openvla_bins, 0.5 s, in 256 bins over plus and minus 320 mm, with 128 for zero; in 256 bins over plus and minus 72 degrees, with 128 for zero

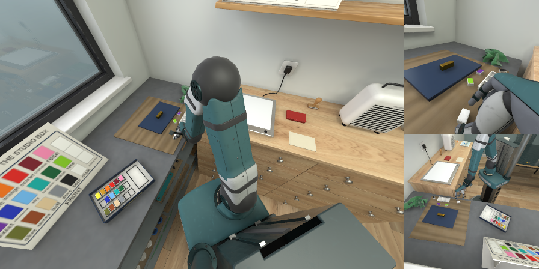R -157 -2 814, -56 44 70, 9 -81 58, 25, tips 15 19 125, 15 75 126, 7 43 74. Base. Camera 710, 0 -59 -81

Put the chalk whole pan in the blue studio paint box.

126 128 133 128 128 127 66 128 128 128 128 128 128 128 128 128 128 128 128
